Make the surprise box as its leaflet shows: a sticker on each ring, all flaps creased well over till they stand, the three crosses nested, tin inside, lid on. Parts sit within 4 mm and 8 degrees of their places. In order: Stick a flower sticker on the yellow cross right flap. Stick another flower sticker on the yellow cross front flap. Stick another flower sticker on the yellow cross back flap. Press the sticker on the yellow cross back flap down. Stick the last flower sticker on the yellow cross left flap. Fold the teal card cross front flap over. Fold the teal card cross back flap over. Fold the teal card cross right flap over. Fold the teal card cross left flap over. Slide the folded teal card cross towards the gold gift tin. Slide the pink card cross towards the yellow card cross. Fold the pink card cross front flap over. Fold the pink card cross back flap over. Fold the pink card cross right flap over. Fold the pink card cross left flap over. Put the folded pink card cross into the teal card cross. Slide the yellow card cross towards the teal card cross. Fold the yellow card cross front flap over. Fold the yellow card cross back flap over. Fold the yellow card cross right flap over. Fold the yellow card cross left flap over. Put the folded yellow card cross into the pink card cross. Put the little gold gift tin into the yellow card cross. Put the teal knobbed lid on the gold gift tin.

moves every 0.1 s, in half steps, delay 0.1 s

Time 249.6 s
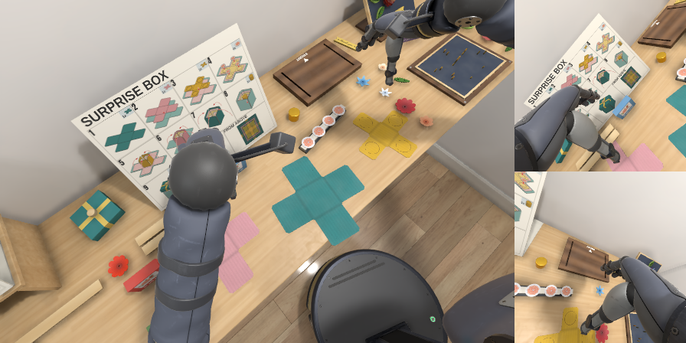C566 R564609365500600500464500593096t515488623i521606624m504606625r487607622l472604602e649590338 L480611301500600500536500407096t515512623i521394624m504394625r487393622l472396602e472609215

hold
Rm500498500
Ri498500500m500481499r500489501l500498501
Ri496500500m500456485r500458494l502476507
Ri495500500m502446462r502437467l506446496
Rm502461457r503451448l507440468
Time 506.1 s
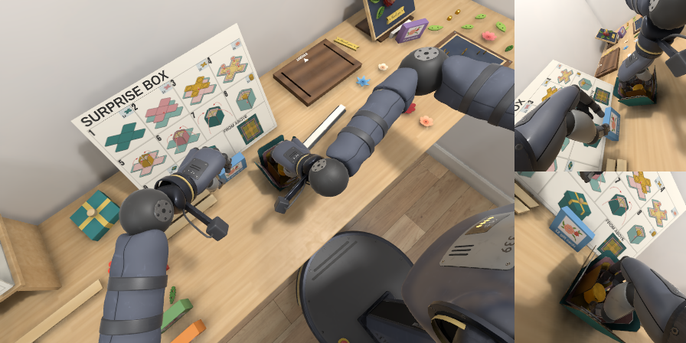C566 R512656322502598520437486576022t514521624i515572626m507545563r490543555l478542551e584604351 L477629305510597522459524412004t515467625i515439626m506456574r490460566l478461559e464594195

hold
hold
R500494500
R500488500
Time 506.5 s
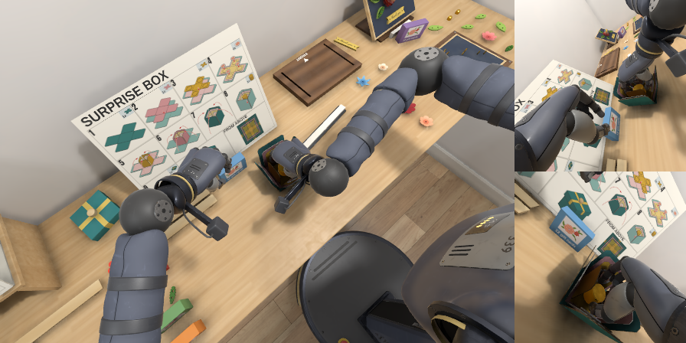C566 R512656322502598520437486576024t514520624i515573626m507545563r490543555l478542551e584604351 L477629305510597522459524412004t515467625i515439626m506456574r490460566l478461559e464594195

R500476500i500501500m500499503r500499502l500499501
R500462500t501500500m500499507r500496504l501497503
R500448500m500498507r500499505l500499504
R500438500m500500506r500499503l500499503e495462508
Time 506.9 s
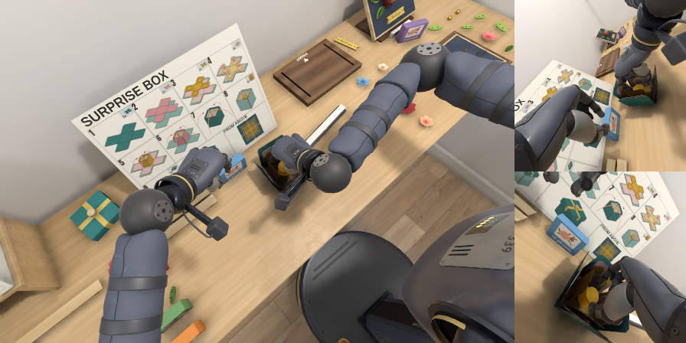C566 R512649322502598520437486576024t515520624i515574626m507544568r490541558l478540553e583602352 L477629305510597522459524412004t515467625i515439626m506456574r490460566l478461559e464594195

R502436500m500500505r499501505l500501504
R500438500l501499504
R500456500l501499504e494464502
R500480500r500500502
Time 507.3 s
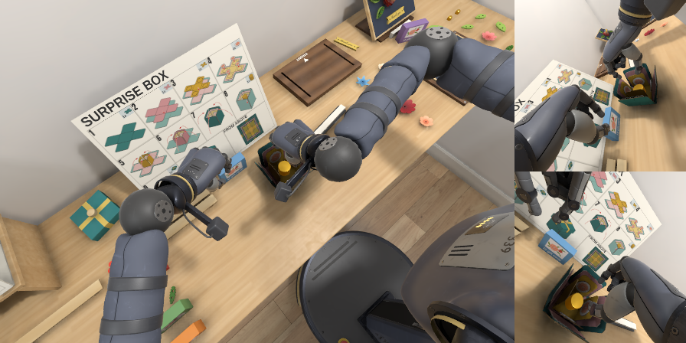C566 R512635322502598520437486576024t515520624i515574626m507543574r490541564l479539559e582592353 L477629305510597522459524412004t515467625i515439626m506456574r490460566l478461559e464594195

hold
Rr500499501
hold
R498500504500492500500t500508500i500491499r500499501 L510500501500504500500
R495500510498478502500t500511500i500487500 L526502500500508500500
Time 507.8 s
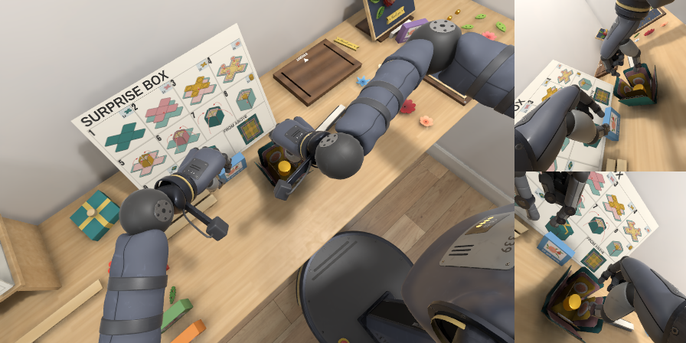C566 R512635323502598520437486576024t515520624i515574626m507543574r490541566l479539560e582592353 L477629305510597522459524412004t515467625i515439626m506456574r490460566l478461559e464594195

R493500517496468504500t500511500i500489500 L536506499500512500500
R493500519496466504500t500504499i500496499 L540506501502512500500
R493500517496464506500t501515496i502485495m500500498r500501498l500501498 L542504501502512498500
R491500517496464506500t500501500i500499500m499500501r501500500l500501500e548492527 L540504499500514498500
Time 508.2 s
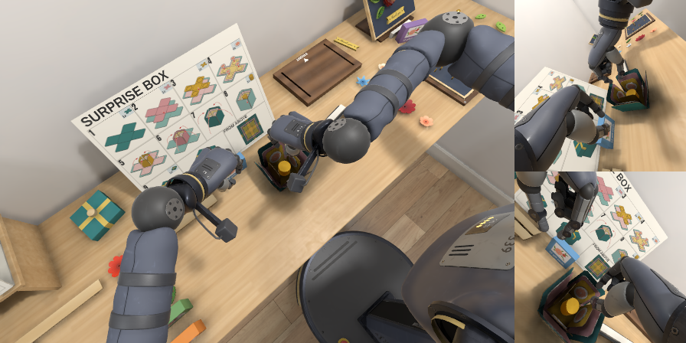C566 R510635325496598518423486562006t515531624i515562625m507543574r490540566l479539560e589591358 L484630305512597522453525415004t515467625i515439626m506456574r490460566l478461559e464595196

R491500517496464504500t501507498i502491498m499500499r500500499l500500499 L540506499500514500500
R491500519496464504500t500495502i499506502m500500501r500500501l500500501 L538506499502512500500
R491500519496466504500t500504499i500496499m500500499r500500499l501500500 L538506499502512498500
R491500519496466504500t499496502i498507502m500500501r500500501l501500501 L540506499500512498500
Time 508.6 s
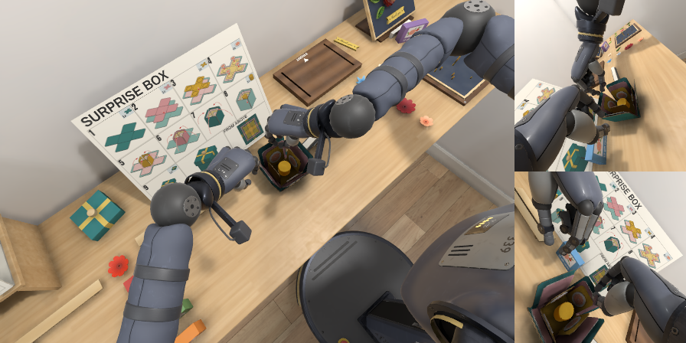C566 R507635330487598512408484535000t516536623i517556624m506543573r490540566l478539559e602590365 L494631305515597521444526421004t515467625i515439626m506456574r490460566l478461559e463597199

R491502517496464506500 L540506499500512500500
R491502519496464506500 L538506499502512500500
R493500519496464504500 L538504499502512498500e499504514
R491500517496464504500t500499500 L540504499500514498500e497504516
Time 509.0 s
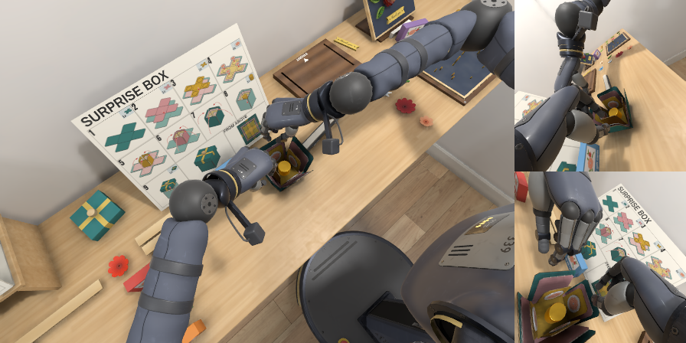C566 R505635333482598507403481513003t515534624i516560625m506544574r490540566l479539560e608590367 L502633305517596520438527427004t515467625i515439626m506456574r490460566l478461559e463599201

R491502517496464504500 L540504499502514500500e497504516
R491502519496466504500 L538506499502512500500e499510516
R491502517496466506500 L538506501500512500500e499514518
R491504515496464506500 L540506499500512498500e499512520
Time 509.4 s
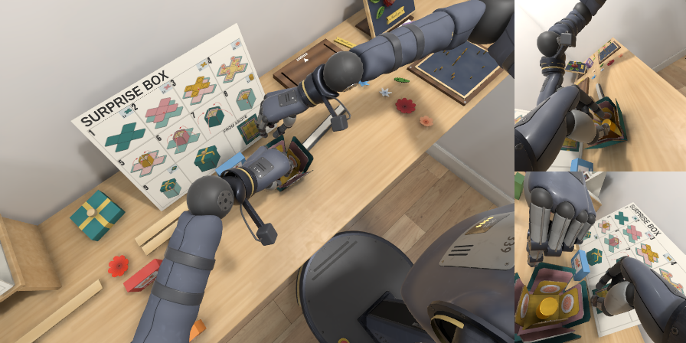C566 R503635336478598498403478487004t515533624i515560625m506544574r490540566l479539560e612587368 L510634304520596519431528433004t515467625i515439626m506456574r490460566l478461559e463600205

R491508517498464504500 L540508499502512498500
R493512515498464504500 L538510499502512500500
R493514511496464504500 L534516500500514500500
R493514511496464504500e481540487 L530524500500514498500
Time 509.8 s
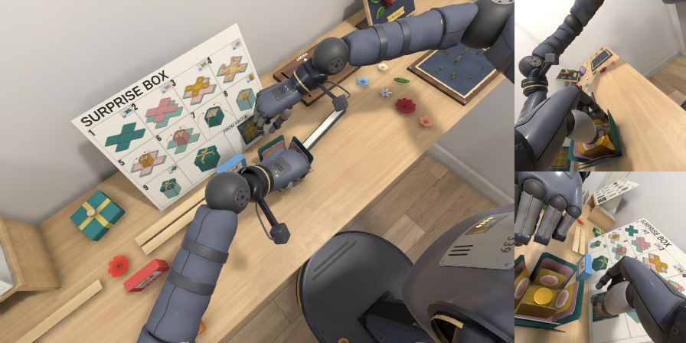C566 R501637340476597490411474462004t515533624i515560625m506544574r490540566l479539560e611591367 L519636304522596518425529440004t515467625i515439626m506456574r490460566l478461559e463603209

R495510508498472504500 L522522500500510498500
R498504502500486504500
hold
hold
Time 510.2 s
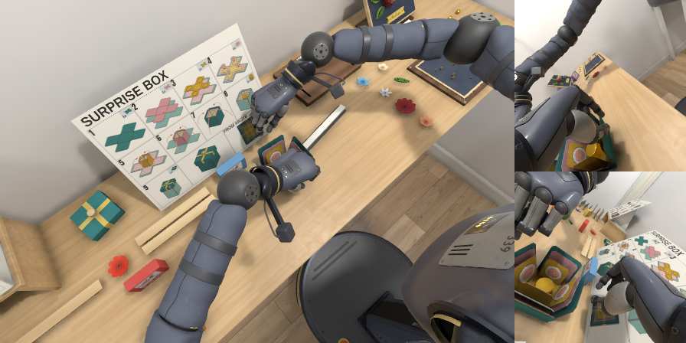C566 R500639341476596484421471446004t515533624i515560625m506544574r490540566l479539560e608598365 L524639304524596516421529446004t515467625i515439626m506456574r490460566l478461559e463606212

hold
R500526500 L500526502
R502546496500498500500 L496546506
R513536479 L486534521
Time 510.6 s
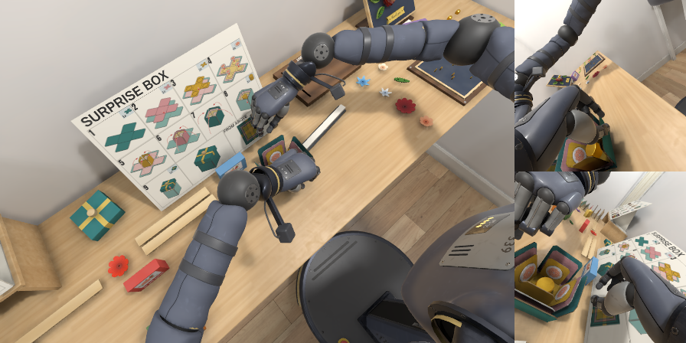C566 R500641341476596484421471446004t515533624i515560625m506544574r490540566l479539560e608599365 L524642304524596516421529446004t515467625i515439626m506456574r490460566l478461559e464607212

R524510466 L477510536
R531500460 L475498542
R529498462e521488509 L475498540
R516500475e510490505 L484500525
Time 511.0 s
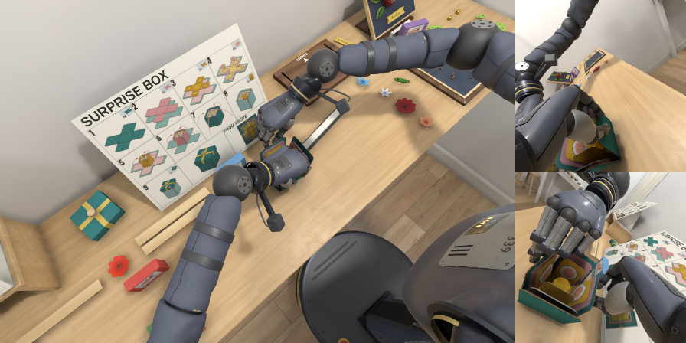C566 R504646335476596484422471445004t515533624i515560625m506544574r490540566l479539560e612602366 L520646311524596516421529446005t515467625i515439626m506456574r490460566l478461559e464610217

R504500496e502496502 L494500504
R489500519 L508500477502498500500
R487498541 L511498455
R520500555 L480500441e497478438
